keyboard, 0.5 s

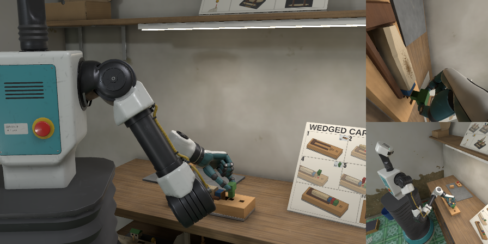R 140 481 1296, 64 69 -33, 48 -2 88, 15, tips 15 26 124, 15 67 125, 6 45 63, -10 43 56, -22 42 51. Base. Camera 1374, 0 21 98, 100 2 0

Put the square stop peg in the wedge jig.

> a1 f7 s1 q2 j2 x15
